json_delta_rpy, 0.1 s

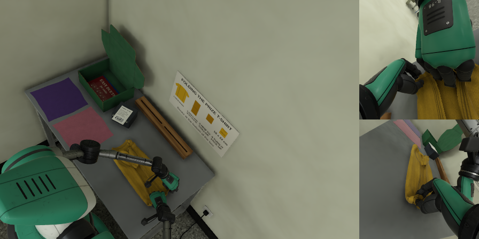R 433 -113 24, 17 10 -98, 30 94 15, 0, tips 15 45 121, 22 57 125, 5 56 125, -13 52 122, -28 54 109. L 537 -107 33, 11 4 -99, -29 96 1, 1, tips 17 -43 122, 21 -60 125, 4 -59 125, -13 -54 122, -27 -56 109. Base. Camera 7 -356 1534, 48 30 -82, 74 -64 19

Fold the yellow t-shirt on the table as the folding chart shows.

{"right": {"position": {"x": -0.1, "y": 4.3, "z": 6.4}, "rotation": {"roll": -0.7, "pitch": 0.7, "yaw": 0.0}, "thumb": {"thumb_x": -0.3, "thumb_y": -7.0, "thumb_z": 4.0}, "index": {"index_x": -0.6, "index_y": 4.1, "index_z": 2.1}, "middle": {"middle_x": -0.1, "middle_y": 1.9, "middle_z": 1.0}, "little": {"little_x": 0.0, "little_y": -1.6, "little_z": 0.0}}, "left": {"position": {"x": -0.4, "y": 4.2, "z": 4.8}, "rotation": {"roll": -0.3, "pitch": 0.0, "yaw": 0.0}, "grip": 0.00}}
